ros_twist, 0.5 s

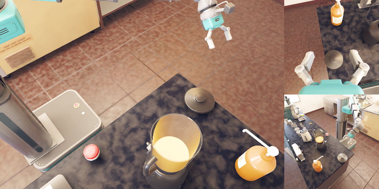R 587 -752 372, -13 -75 -64, -99 17 0, 70. Camera -2 -988 890, 38 42 -83, 74 -67 0

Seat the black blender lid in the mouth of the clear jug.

twist: {linear: {x: -0.001, y: 0.000, z: -0.099}, angular: {x: 0.00, y: 0.00, z: 0.00}}
gripper: {position: 0.070}
